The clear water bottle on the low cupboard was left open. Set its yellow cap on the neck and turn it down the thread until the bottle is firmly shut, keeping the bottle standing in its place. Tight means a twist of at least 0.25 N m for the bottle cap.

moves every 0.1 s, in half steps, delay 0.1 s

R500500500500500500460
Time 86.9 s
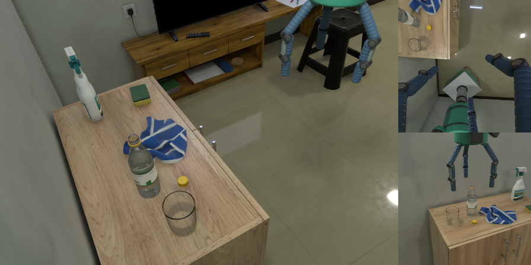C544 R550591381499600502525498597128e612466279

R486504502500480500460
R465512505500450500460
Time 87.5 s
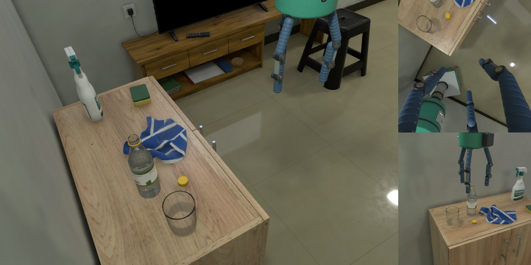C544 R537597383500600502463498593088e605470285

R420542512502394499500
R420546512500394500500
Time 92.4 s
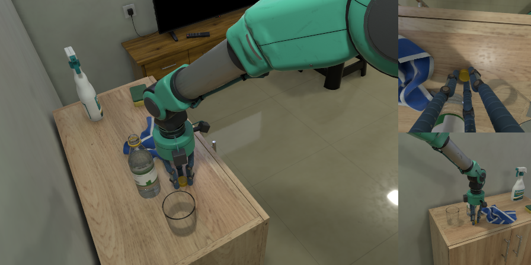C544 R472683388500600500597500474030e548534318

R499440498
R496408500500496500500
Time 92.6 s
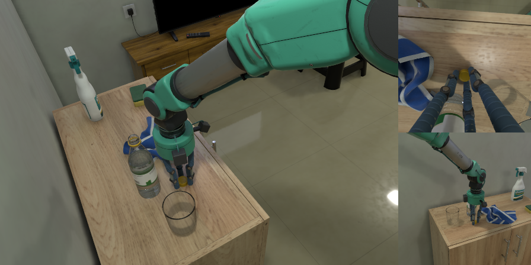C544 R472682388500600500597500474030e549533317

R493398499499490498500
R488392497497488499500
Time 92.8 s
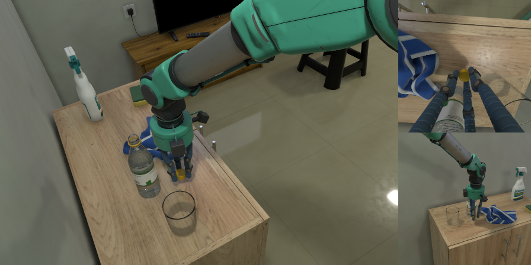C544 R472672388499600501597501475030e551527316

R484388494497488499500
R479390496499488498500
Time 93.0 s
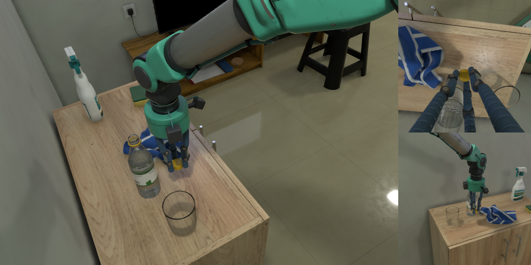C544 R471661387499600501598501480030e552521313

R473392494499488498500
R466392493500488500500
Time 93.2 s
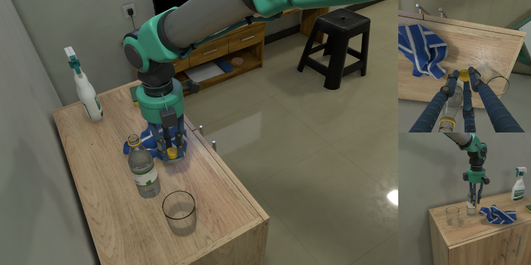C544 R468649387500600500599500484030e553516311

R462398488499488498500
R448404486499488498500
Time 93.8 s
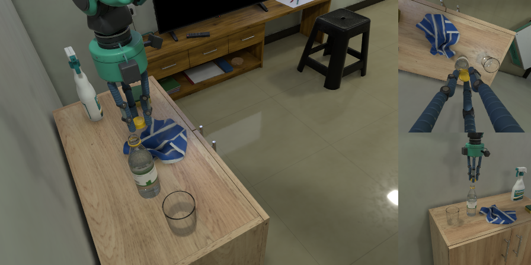C544 R453620383500600500600500498030e549513306

R488522497501488502500
R498512501501490502500
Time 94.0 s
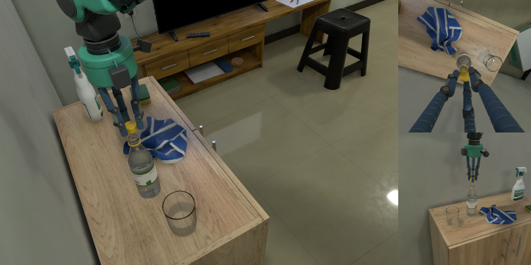C544 R449623382501600500600499502030e546516307

R500508500
hold
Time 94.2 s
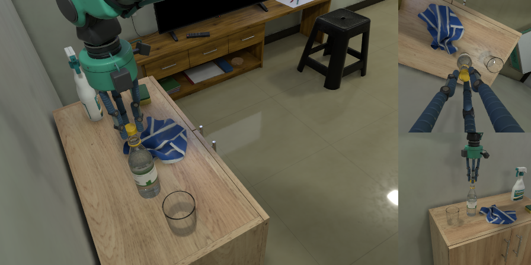C544 R449625382500600500600500506030e546517307

hold
hold
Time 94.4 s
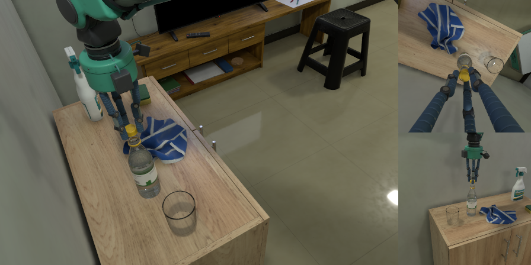C544 R449625382500600500600500507030e546517307

hold
R500510500
R500522500
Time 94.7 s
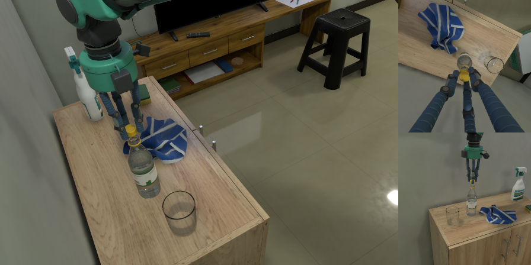C544 R449625382500600500600500507030e546517307

R500524500
R500514500
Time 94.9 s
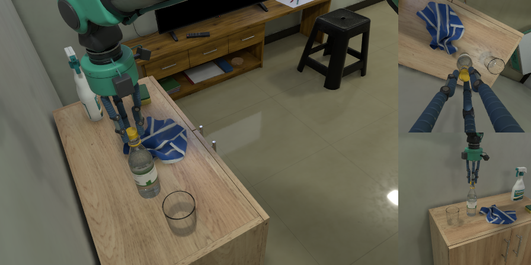C544 R449628382500600500600500507030e546518307

R500508500
R502512499
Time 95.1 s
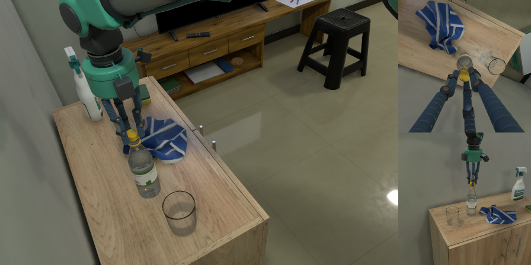C544 R449629382500600500600500507030e545519307

R502514499
R500512500
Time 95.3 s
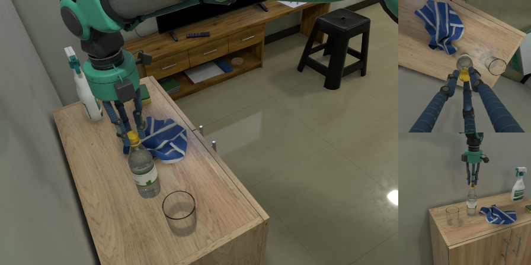C544 R449630382500600500600500507030e545519307

R500508500
hold
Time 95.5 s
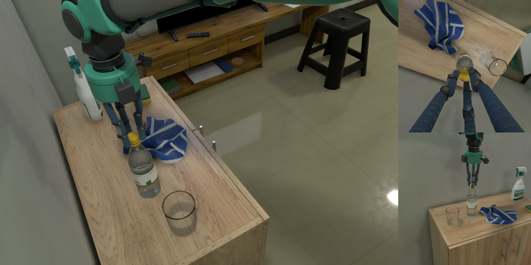C544 R449632382500600500600500507030e545519308

hold
R502512499498506501500
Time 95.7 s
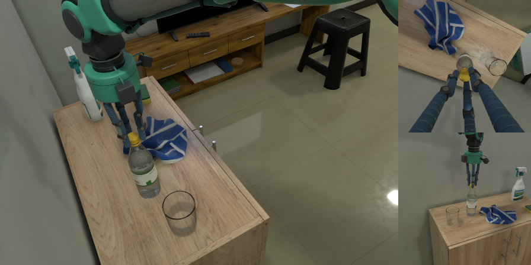C544 R449632382500600500600500507030e545519308

R502518499498518501500
R501518497500552500500
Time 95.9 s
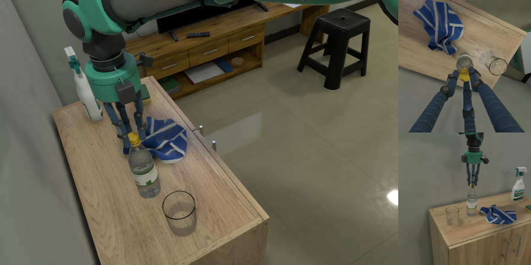C544 R449632383500600500600500503030e545519308

R501520497499584498500
R502518499498600501500
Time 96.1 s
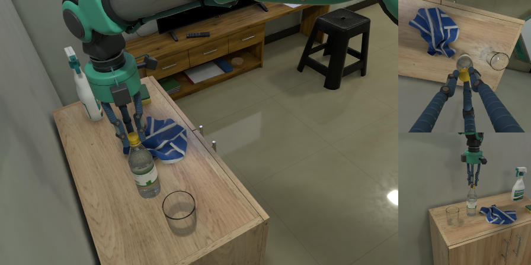C544 R449632382500600500598500480030e545519308

R502518499498604501500
R501518497500604500500
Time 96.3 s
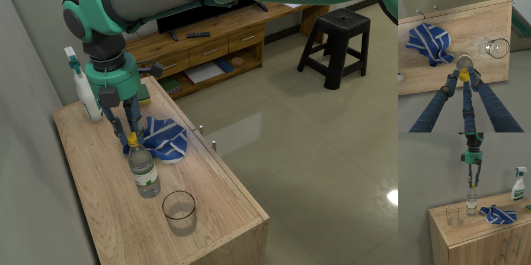C544 R449632383500600500588500453030e545519308

R501518497500604500500
R502518499498604501500
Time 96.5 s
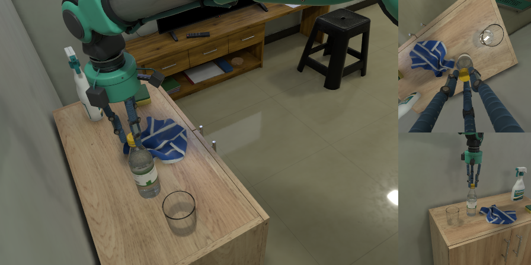C544 R449632382500600501556500417030e545519308

R502518499498604501500
R501518497498604501500
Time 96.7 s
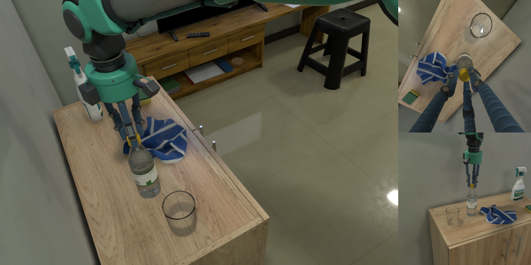C544 R449632383500600500521500402030e545520308

R501518497500604500500
R502518499500604500500
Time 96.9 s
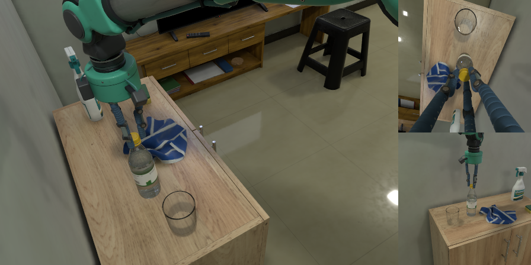C544 R449632382500600500483500401030e545520308

R502516499500604500500
R502516499500604500500
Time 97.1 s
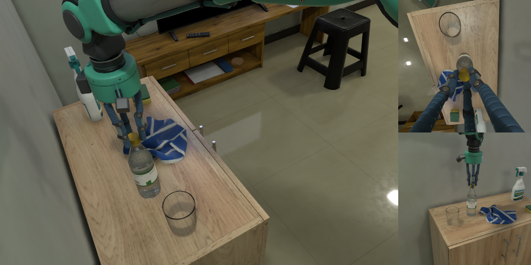C544 R449632382500600500447500415030e545520308

R501516497500604500500
R501516497500602500500
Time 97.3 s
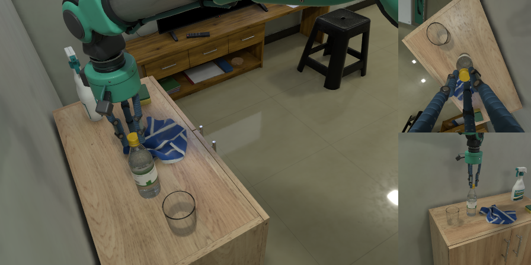C544 R449632382500600500419500441030e545520308

R502516499500604500500
R502516499500604500500
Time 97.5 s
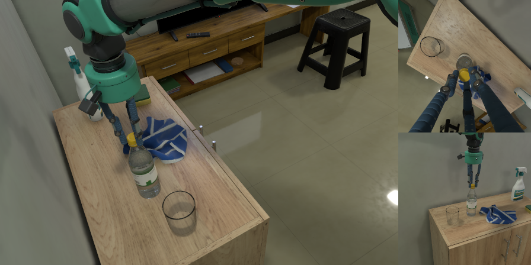C544 R449632382500600500403500476030e545520308

R502516499500604500500
R502516499500604500500
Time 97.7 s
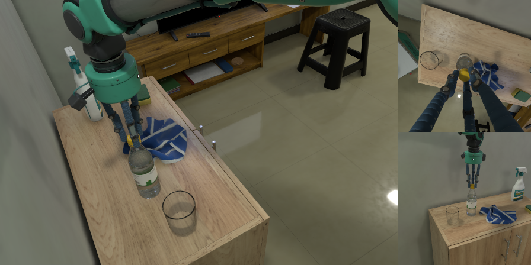C544 R449632382500600500401500514030e545520308

R502514499500604500500
R501516497500598500500
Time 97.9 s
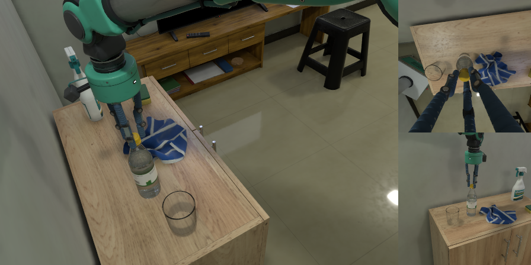C544 R449632382500600500414500551030e545520308

R503524497500576500500
R503532497500554500500
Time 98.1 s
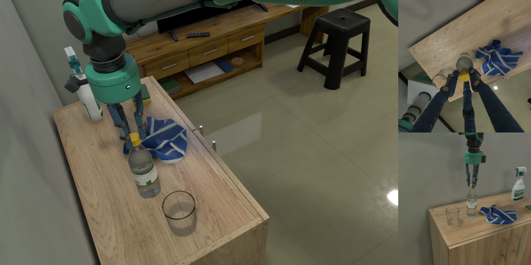C544 R449632382500600500436500577030e545520308

R505540496499544498500
R505546496499542498500
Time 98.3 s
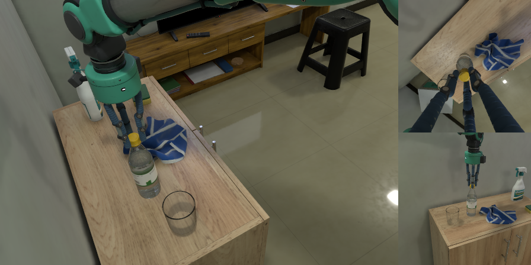C544 R449632382500600500450500587030e545520308

R505548496499540498500
R505548496499540498500
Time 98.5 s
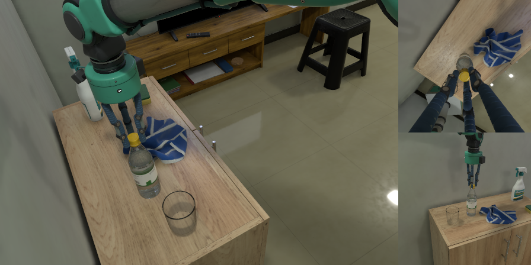C544 R449632382500600500464499593030e545520308

R505548496499542498500
R506548495497542499500
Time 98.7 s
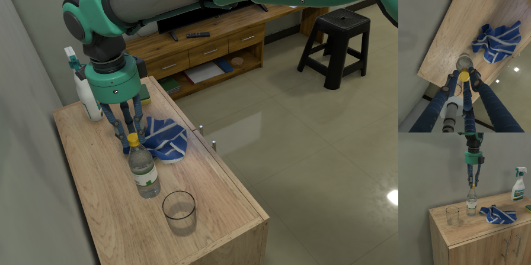C544 R449632382500600500473500596030e545520308

R505548496497532499500
R505548496499522498500
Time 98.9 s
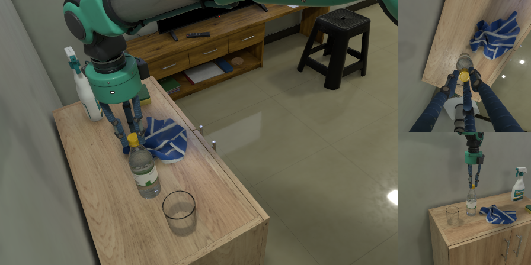C544 R449632382499600500491500600030e545520308

R505548496499514498500
hold
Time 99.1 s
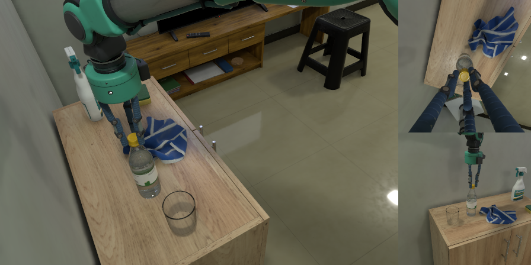C544 R449632382500600501496499600030e545520308

hold
R503530497
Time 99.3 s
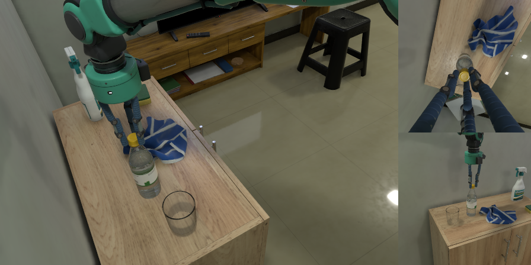C544 R449632382500600500497500600030e545520308

R500516500
R500508500
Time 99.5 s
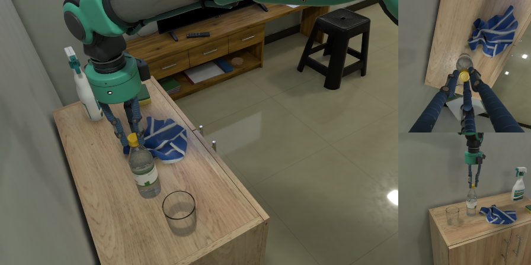C544 R449632382500600500498500600030e545520308

R500500500499502498530
hold
